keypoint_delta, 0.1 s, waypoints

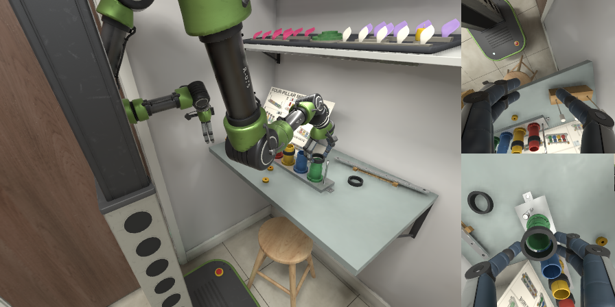R 315 498 759, -1 100 2, -96 0 -29, 49, tips 0 -33 145, 12 33 147, -12 32 147. L -130 448 909, 7 99 8, -9 -7 99, 56, tips 0 37 145, 12 -36 147, -12 -37 147. Base. Camera 1484, -4 52 85, 100 8 0

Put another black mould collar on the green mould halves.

R500509501486501494512500502t500510498i500490498m500491499 L499500500502500495503499504t500500500i500500500m500500500 B500500500
